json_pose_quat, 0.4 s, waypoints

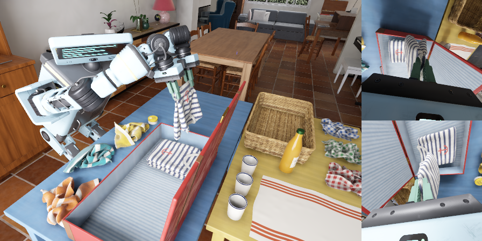R 646 -70 342, 34 10 -94, -94 1 -34, 7. L 646 64 341, 34 -10 -93, 94 1 34, 8. Base. Camera 993 -796 740, -34 77 -54, 90 43 4
{"right": {"position": [0.646, -0.070, 0.342], "rotation": [0.158, -0.699, 0.692, -0.086], "gripper": 0.007}, "left": {"position": [0.646, 0.064, 0.341], "rotation": [0.159, 0.697, 0.694, 0.088], "gripper": 0.008}, "base": [0.000, 0.000, 0.000]}

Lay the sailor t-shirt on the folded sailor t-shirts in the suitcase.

{"right": {"position": [0.646, -0.069, 0.342], "rotation": [0.157, -0.699, 0.692, -0.086], "gripper": 0.006}, "left": {"position": [0.646, 0.066, 0.342], "rotation": [0.159, 0.697, 0.694, 0.087], "gripper": 0.006}, "base": [0.033, -0.045, 0.002]}
